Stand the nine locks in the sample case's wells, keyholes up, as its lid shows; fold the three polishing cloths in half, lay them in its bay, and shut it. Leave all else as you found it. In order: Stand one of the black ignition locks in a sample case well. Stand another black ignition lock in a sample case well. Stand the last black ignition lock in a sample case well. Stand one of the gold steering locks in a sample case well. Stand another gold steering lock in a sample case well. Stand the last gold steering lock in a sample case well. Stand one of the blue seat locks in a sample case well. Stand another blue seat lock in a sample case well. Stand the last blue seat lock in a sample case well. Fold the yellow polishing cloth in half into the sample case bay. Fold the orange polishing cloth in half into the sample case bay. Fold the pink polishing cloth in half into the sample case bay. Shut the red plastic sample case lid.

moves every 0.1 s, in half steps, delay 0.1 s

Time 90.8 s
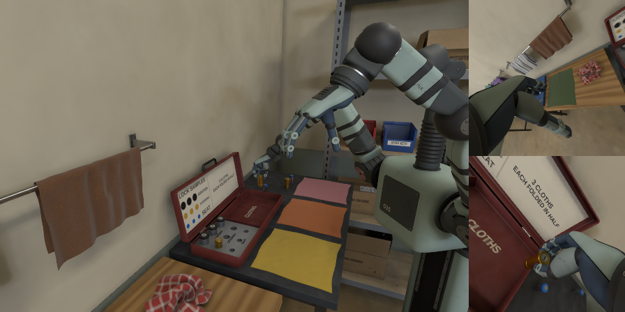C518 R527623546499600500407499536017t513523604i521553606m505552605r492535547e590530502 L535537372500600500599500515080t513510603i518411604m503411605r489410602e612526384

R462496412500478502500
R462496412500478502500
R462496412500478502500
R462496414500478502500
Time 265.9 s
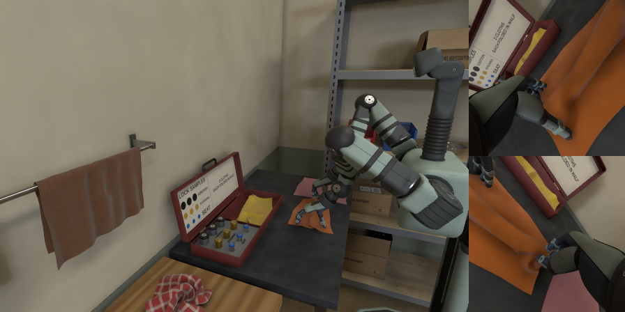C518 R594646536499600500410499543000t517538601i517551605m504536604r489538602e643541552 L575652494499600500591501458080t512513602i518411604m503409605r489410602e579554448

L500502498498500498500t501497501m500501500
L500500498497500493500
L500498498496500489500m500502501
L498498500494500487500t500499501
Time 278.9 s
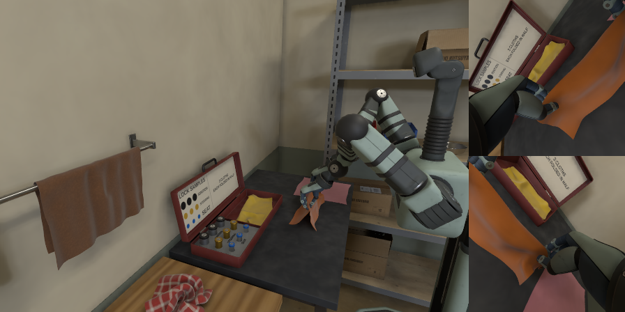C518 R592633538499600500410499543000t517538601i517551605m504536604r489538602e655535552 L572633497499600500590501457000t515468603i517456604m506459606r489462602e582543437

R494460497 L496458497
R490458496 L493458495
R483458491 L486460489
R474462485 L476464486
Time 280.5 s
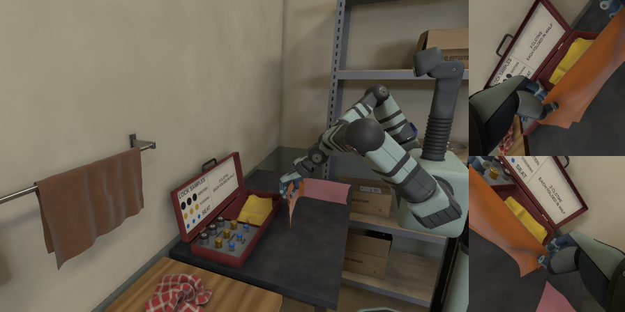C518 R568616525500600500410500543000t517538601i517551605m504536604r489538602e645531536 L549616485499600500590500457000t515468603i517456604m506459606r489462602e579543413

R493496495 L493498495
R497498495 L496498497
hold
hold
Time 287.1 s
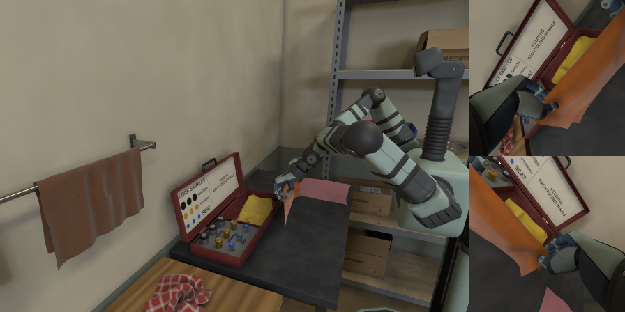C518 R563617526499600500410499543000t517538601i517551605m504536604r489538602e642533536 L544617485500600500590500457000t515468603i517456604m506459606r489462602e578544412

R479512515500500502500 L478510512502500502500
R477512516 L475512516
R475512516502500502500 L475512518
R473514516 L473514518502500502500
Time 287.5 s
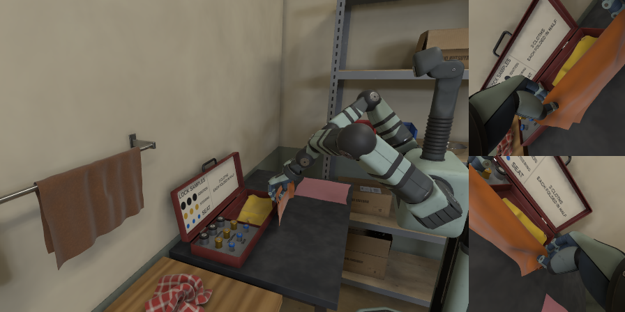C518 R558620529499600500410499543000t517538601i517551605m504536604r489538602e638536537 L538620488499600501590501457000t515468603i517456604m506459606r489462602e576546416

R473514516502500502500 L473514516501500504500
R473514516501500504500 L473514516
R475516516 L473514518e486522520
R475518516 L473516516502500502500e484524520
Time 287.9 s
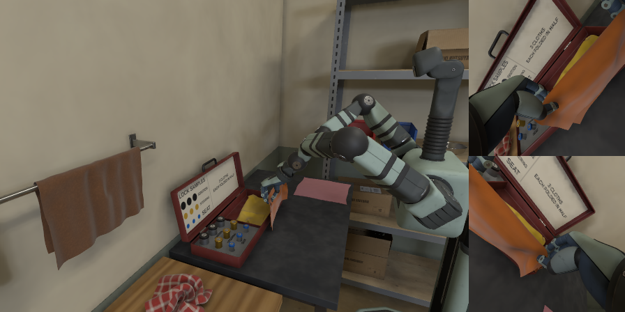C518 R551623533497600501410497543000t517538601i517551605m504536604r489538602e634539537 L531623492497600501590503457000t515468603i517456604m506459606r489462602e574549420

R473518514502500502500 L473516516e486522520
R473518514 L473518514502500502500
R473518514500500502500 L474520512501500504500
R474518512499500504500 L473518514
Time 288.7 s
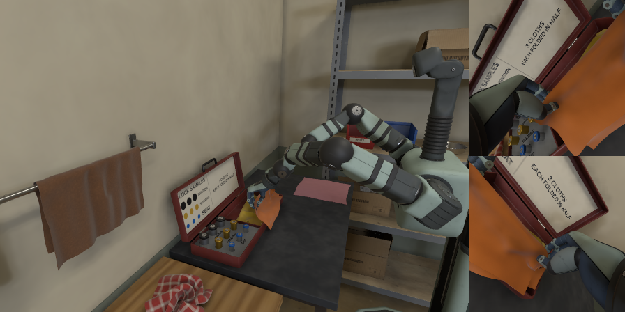C518 R538632539494600503410494543000t517538601i517551605m504536604r489538602e624549537 L518632499494600503590506457000t515468603i517456604m506459606r489462602e569558428

R474520512501500504500 L474520512502500502500
R473520514 L475520514501500504500
R473518514501500504500 L473518514501500504500
R476518512 L474518512501500504500
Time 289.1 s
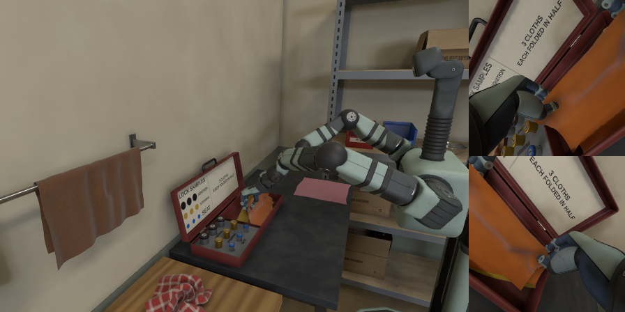C518 R532637542492600504410491543000t517538601i517551605m504536604r489538602e620555537 L512637502492600503590509457000t515468603i517456604m506459606r489462602e568562432

R478518510501500504500 L478518510503500505500
R478518510501500504500 L478518510
R480516509501500504500 L480518511501500504500
R482514509503500505500 L482514509501500504500
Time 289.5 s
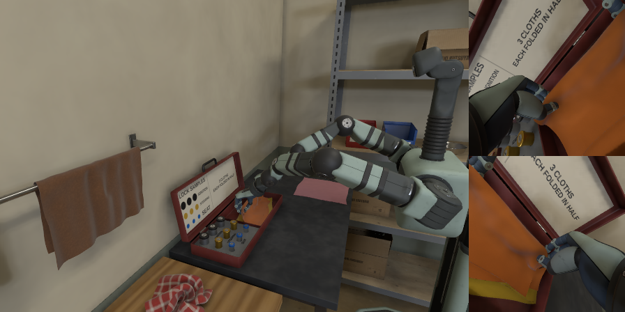C518 R526641545489599504410488542000t517538601i517551605m504536604r489538602e616561536 L506641505490599505590511457000t515468603i517456604m506459606r489462602e567567436

R486512508 L485512507501500504500
R487510506502500502500 L487512506501500504500
R489510506 L489510506
R491508505499500504500 L489508504502500502500
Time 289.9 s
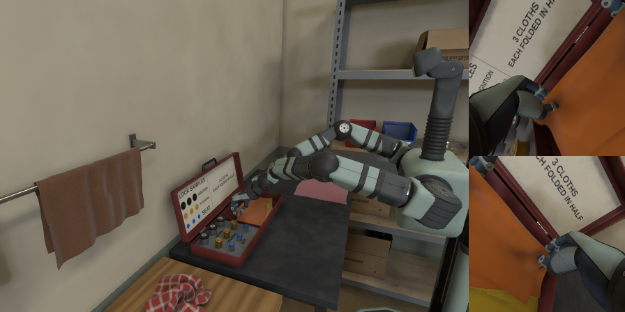C518 R522644547488599506410486542000t517538601i517551605m504536604r489538602e614566535 L502644507487599506589514457000t515468603i517456604m506459606r489462602e566571439

R493506503 L493506503
R495504505502502502500 L495504503
R498502502 L498502502
R500502500 L500500502
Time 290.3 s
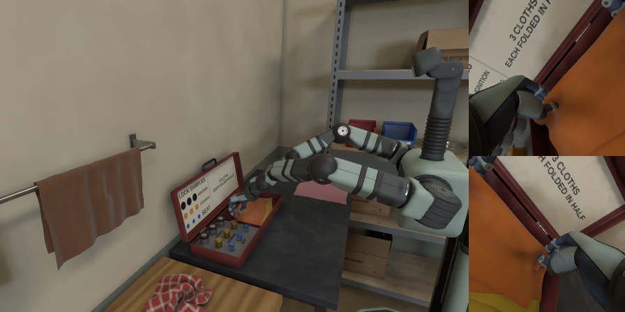C518 R520646548486599507411484543000t517538601i517551605m504536604r489538602e613569535 L500646508486599506589515458000t515468603i517456604m506459606r489462602e566574441

L500500500
hold
L502498498
hold
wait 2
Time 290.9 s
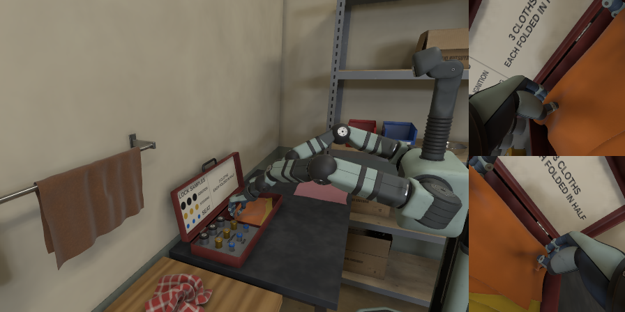C518 R520646548486599507411484543000t517538601i517551605m504536604r489538602e612569534 L500646508486599506589515458000t515468603i517456604m506459606r489462602e566574441

Rt499514493i500488496m501496497r500502500 Lt499485494i500507497m498507496r500498501
Rt497501499i500496498m500507500r499510501 Lt498496498i500498499m497497499r499490501
Rt496487502i500505500m500518501r499517501 Lt497508501i500488501m499486501r500484501
Rt495481503i500509500m499521502r499518500 Lt497513501i500485501m499483500r500484500
Rt495479504i500510501m500518501r501513500 Lt498515502i500486501m500485500r500486500
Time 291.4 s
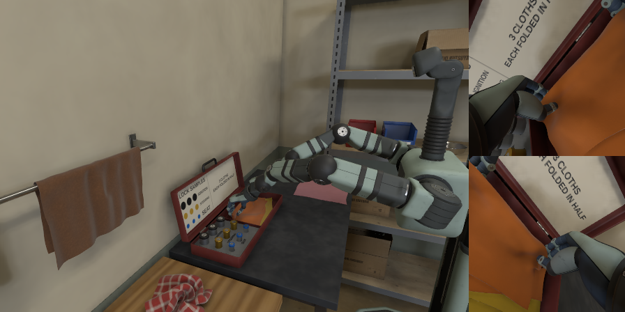C518 R520646548486599507411484543003t516534602i517552604m504546604r488550603e612569534 L500646508486599506589515458006t514470603i517450605m504452606r488451603e566574441

Rt498488502i500506501m500511500r501507499 Lt499509501i500493500r501492499
Rt499496501i500501501m500505500 Lr501495499
Rm500502500
Rt500501500i500499500r500501500
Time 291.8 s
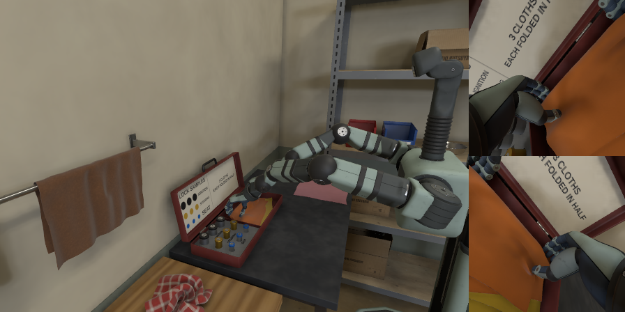C518 R520646548486599507411484543029t512518605i517560606m503560605r489559602e612569534 L500646508486599506589515458029t512481605i517440605m504440606r490440602e566574441

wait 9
R502496500
R502494500 L502494498
R502490500 L502490498
R502486500 L500484498
R502480500 L500478498
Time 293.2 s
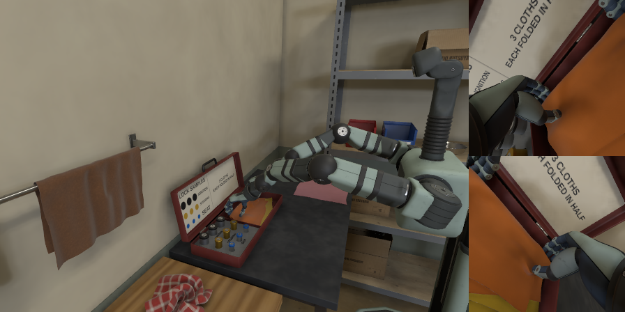C518 R520645548486599507411484543028t512519605i517559605m503560605r489560602e612569534 L500645508486599506589515458029t512482605i517440605m504440606r490440602e566574441

R502474500498500498500 L500474498
R504470499 L505470495500500498500
R509466495498498498500 L510466492499500496500
R517466493499498496500 L516466491497500495500
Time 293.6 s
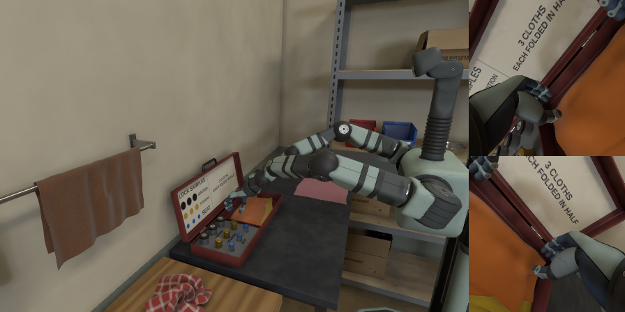C518 R520640548487599506411485543028t512519605i517559605m503560605r489560602e613566534 L499640507487599506589515457029t512482605i517440605m504440606r490440602e567571440

R522468490499500494500 L522470490497500495500
R526474488497500493500 L527474486497500495500
R526480490497500495500 L524480488499500494500
R522484492499500496500 L522484492499500496500e500494490
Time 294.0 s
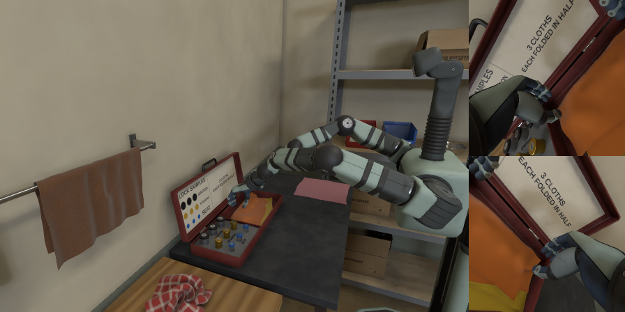C518 R524634546491599504410490542028t512519605i517559605m503560605r489560602e616560534 L504634505490599504590511457029t512482605i517440605m504440606r490440602e568565437

R517488493499500496500 L517488493498500498500
R513492494 L514492492498498498500
R509494497 L511494496
R507496497 L506496499
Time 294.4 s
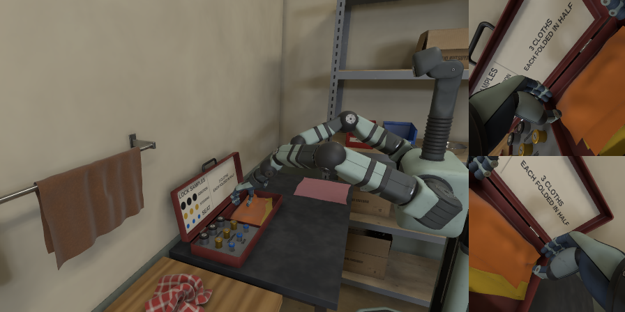C518 R527631544493600503410493543028t512519605i517559605m503560605r489560602e618556535 L507631503493600503590508458029t512482605i517440605m504440606r490440602e568563435

L502496498
hold
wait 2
R502500498t500505500i500496500m500497500r500497500 L504500499t500494499i500503500m500504499r500503500
R502504498t500506500i500494500m500495500r500495500 L504502499500498498500t500493499i500504500m500506499r500504500
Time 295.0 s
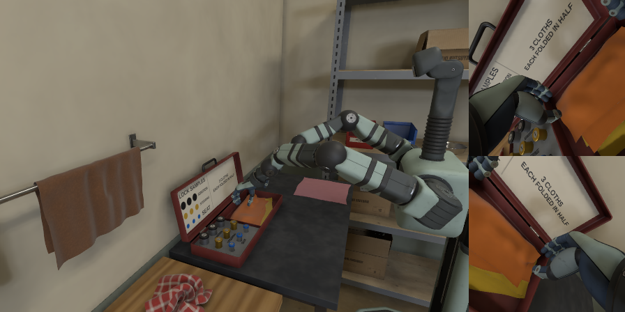C518 R528631544493600503410493543028t512519605i517559605m503560605r489560602e619556535 L508631503493600503590507458029t512482605i517440605m504440606r490440602e569562435

R505506497500498500500t500506500 L504506499498496498500t500494500i500504500m500506500r500504500
R505510495500496500500t500505500i500494500m500495500r500495500 L507510497498496498500t500496500i500505500m500505500r500504500
R503514494500494502500t500505500i500494500m500495500r500495500 L509514495498494498500i500504500m500504500r500504500
R503518492500492502500t500505500i500494500m500495500r500495500 L509518495499492496500t500496500i500505500m500505500r500504500
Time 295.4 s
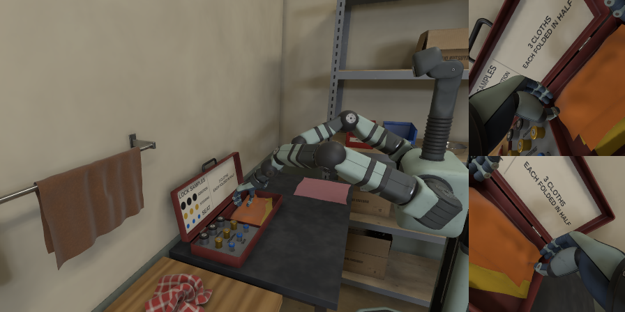C518 R528632543493600503409493541016t512525605i517553606m503555605r489555602e619556535 L508632502495600502591506460017t512475604i517444605m504446605r490444602e569563435

R504522490502492502500t500505500m500495500r500495500 L509522495499490496500i500505500m500505500r500504500
R504524489502492502500t500501499m500499500r500496500 L509524493499488496500t500496500i500505500r500504500
R504524489500490502500t501508497i500495498m500498499 L511524494497488493500i500503500m499500500r500504500
R506524491499490504500t500501500i500499500m500498500 L511524496497488493500t501495498i500503499m500502499r500503500
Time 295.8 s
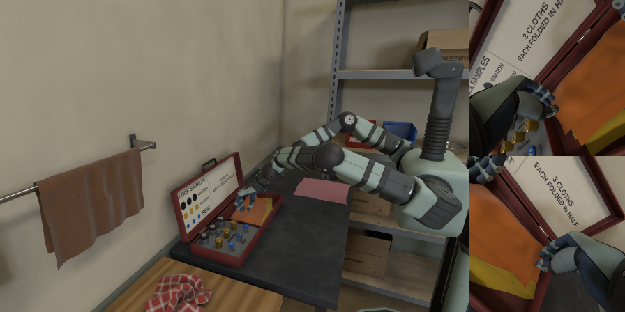C518 R528638541492600503407491535006t513530605i517548606m503550605r489549602e618558536 L510637501498600501594502467008t512472604i517450605m504452605r490449602e568565437

R503524492501492504500 L509524497497490495500t500499500i500501500m500501500r500501500
R503522494502492502500 L505522497498492498500t500498500i500501500m500501500r500501500
R503520494m500499500 L505520495500496498500t501492497i500505498m500502499
R503518496500496500500 L505518497500498498500t502484494i500510496m500505498
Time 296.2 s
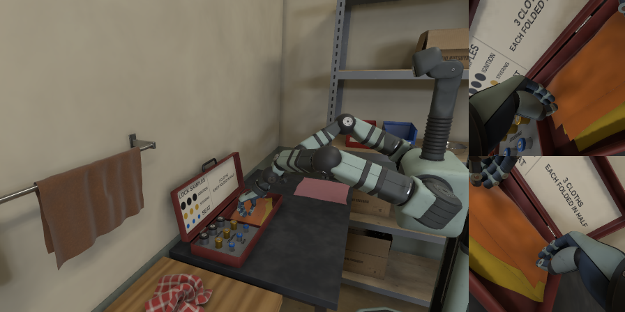C518 R529643540489599503405489529003t513532605i517547606m504548605r489548602e617560538 L511643501502600499597498474003t513469604i517452605m503453605r490452602e568568440

R501514496500494502500e496520511 L504514499498498498500t500501500i500499500m500499500
R500512498 L504514499498498498500t500502501i500499500m500499500
R504512501500496500500 L504512499500498498500i500499500m500498501
R502510498 L502508498t500498500i500502500m500501500r500506500
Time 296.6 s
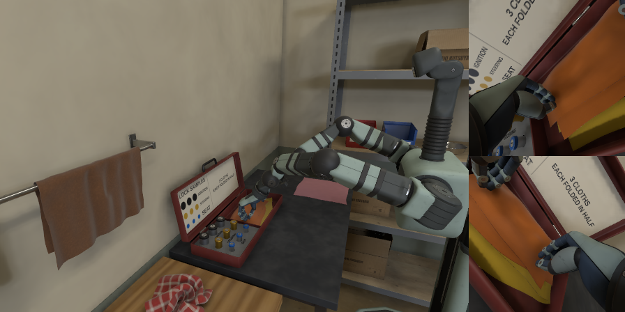C518 R528647539489599503404488526003t513531605i517547606m504547605r489548602e617563539 L512647500504600498597496476000t513465603i517454604m503454604r490452602e568570441

R502508498500498502500 L502506498500498500500t501491496i500506498m500503499
R502506498 L502506498t502486494i499508497m500504498
L502504498t500505502i500498501m500498501r500496500
R502502500500498500500 L502502498r500495500
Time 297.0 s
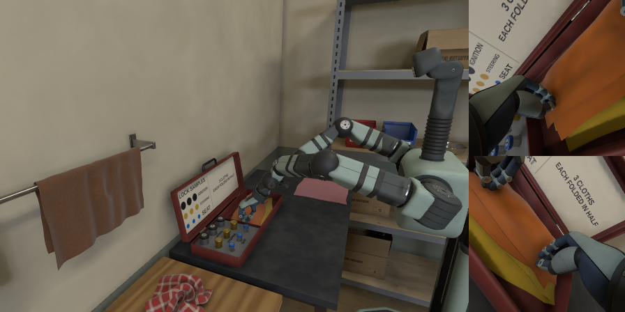C518 R528649539488599502404488524003t513531605i517547606m504547605r489548602e617564540 L512649500504600499597495477000t513462602i518455604m503456604r490457602e568571442

Li500497501m500496502
Lt500503501m500498501
Li500497501
hold
hold
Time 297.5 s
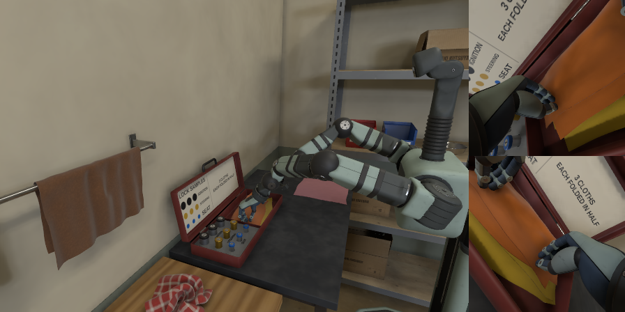C518 R529650539488599502403488523003t513531605i517547606m504547605r489548602e617564540 L512649500504600499597495477002t513468604i517453605m503453605r490453602e567571442

L502500498500500498500i501498501
R502498500 L504500501
R502498502 L508500501498500498500
R501498504t500500499 L510500502
R501500504 L512500502498500498500
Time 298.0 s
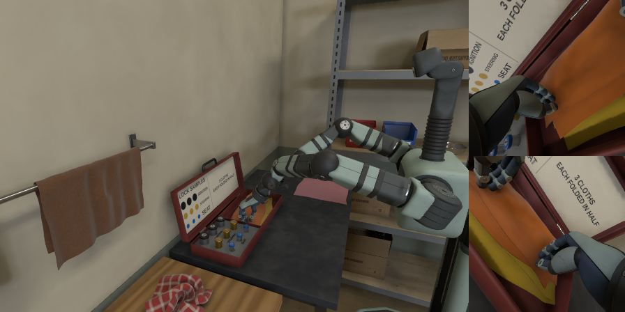C518 R528650539488599502403488523003t513531605i517547606m504547605r489548602e617564540 L513649500506600498597494477003t513468604i518453606m503453605r490453602e568571442

R503500505 L514500502499502496500i500499500
R503498507502498500500 L515500505
R501498508t500500501 L516500503501500496500
R501498508500498502500 L516500503499500496500i500501500
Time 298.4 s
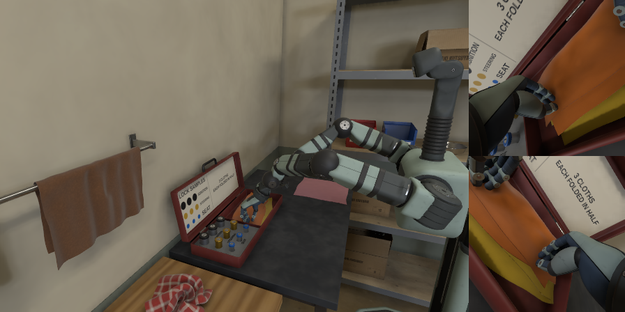C518 R529650541488599503403488522003t513532604i517547606m504547605r489548602e617565541 L515649501508600497597492476004t513468604i518451606m503452606r490453602e568571442

R503498507 L514500502499500496500
R503498507500498500500 L514500502499502496500
R501498508 L516500503499502496500i499501499
R501500508 L516500503499500496500i499502499
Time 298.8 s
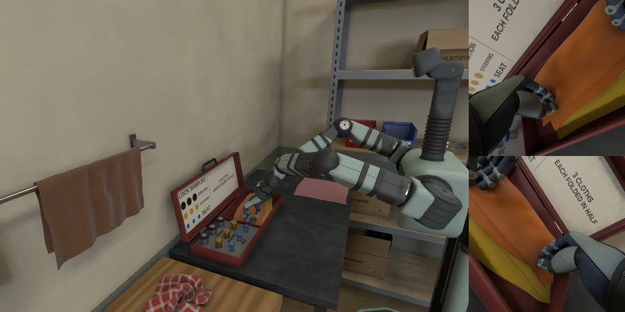C518 R528650542488599503403487521003t513532605i517547606m504547605r489548602e617565542 L517649501511599497596489476004t513468605i518452606m503452606r490453602e568570443

R503500507500498502500 L514500502499500496500m500501499
L512500502501500496500
R504498503 L510500502501500496500
R502498502 L508500499
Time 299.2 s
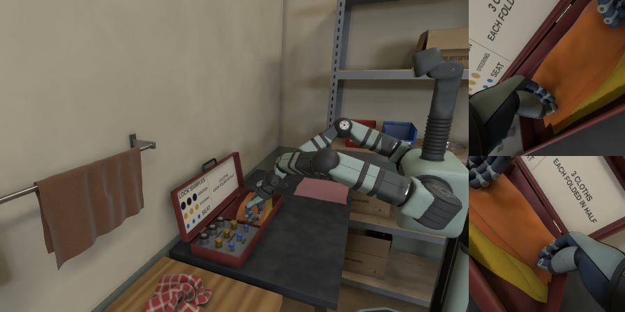C518 R528650544487599502403487520003t513532605i517547606m504547605r489548602e618565543 L520649502514599496596486476002t513468605i517453605m503453605r490453602e569570443

Rt499499500 Lm500500501
Li501500500
hold
Rt499500499
Lm500499500
hold
R502496500
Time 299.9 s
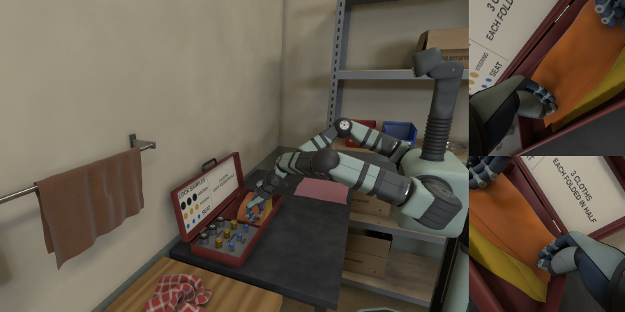C518 R528650544487599502403487520003t512532604i517547606m504547605r489548602e618565543 L521649502515599496596485476002t513468605i518453605m503453605r490453602e569570443

R502490500t500500501
R502484498500502500500
R504478499
R506470501500502498500
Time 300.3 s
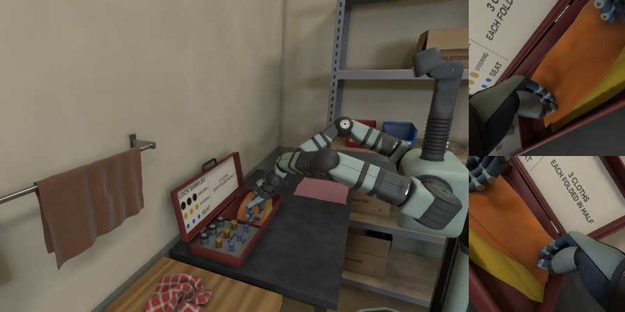C518 R528647544487599502403487521003t512531605i517547606m504547605r489548602e618564543 L521649502515599496596485476002t513468605i518453605m503453605r490453602e569570443

R508462501500504498500 L504500501
R514462500500506498500 Lm500499501
R522460504498508498500 L504500501500502500500i499499501
R530462505498510498500 L506500503
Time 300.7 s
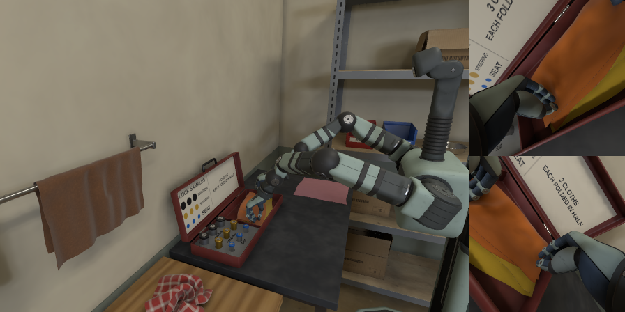C518 R531640544489599503404488524003t512532605i517547606m504547605r489548602e621559542 L521649502515599496596485476003t513468605i518453605m503453605r490453602e569570444

R535468506499510496500 L505500505500502500500
R537470506499510494500 L507500507500504500500
R535472506499510496500 L507500507500504498500
R534474506499508496500 L507500507500504498500i501500500
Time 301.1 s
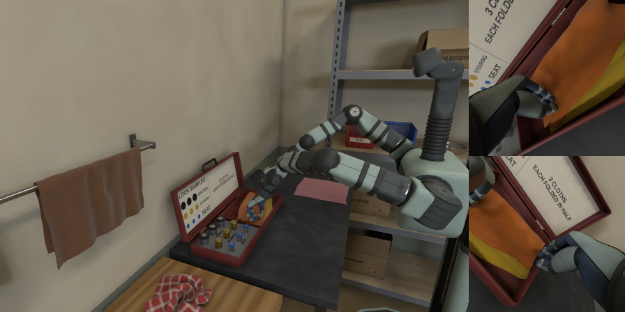C518 R538633546492600502406492532003t512532605i517547606m504547605r489548602e626551543 L522649503515599495595484474003t513468605i517453606m503453606r490453602e569570444

R532478505499508496500 L507500507
R526482504498506498500 L507500507500502500500
R522486504500504498500 L505500507500504500500
R516490501500504498500 L505500505i500499499
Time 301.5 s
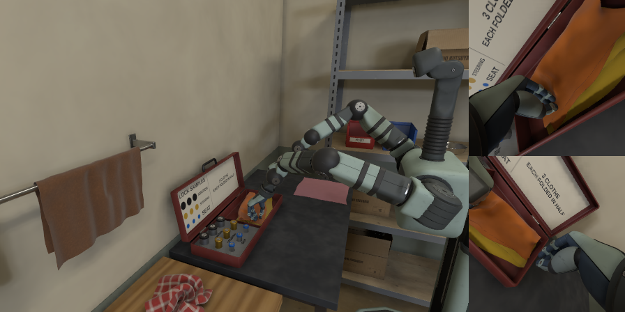C518 R544628547494600502407494537003t512532605i517547606m504547605r489548602e631546543 L523649505515599495595484472003t513468605i518453606m503453606r490453602e569570445

R510492500
hold
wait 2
Li500500501
R504498501t501497500i500503500m500503500r500502500 L502496498t500504500i500497501m500496500r500496500
